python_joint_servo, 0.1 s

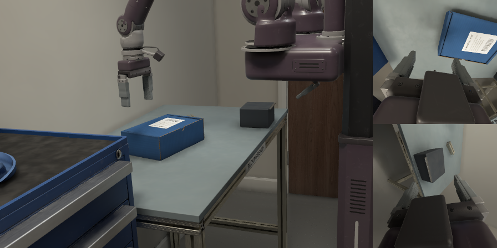R joints 109 43 42 111 -103 -47 -110, 160 -387 936, 78 9 -61, 61 8 79, 94. L joints -7 33 38 72 0 37 -1, 493 133 981, 0 0 -100, -14 -99 0, 94. Torso joints 824. Base. Camera -290 1282 1266, 46 -85 -26, -89 -46 -6
right.servo_j([1.905, 0.751, 0.725, 1.943, -1.792, -0.819, -1.925])
right.gripper.move(0.094)
left.servo_j([-0.126, 0.569, 0.667, 1.263, 0.001, 0.646, -0.015])
left.gripper.move(0.094)
torso.move(0.824)
base.move(0.000, 0.000, 0.000)

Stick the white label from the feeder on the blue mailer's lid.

finish()
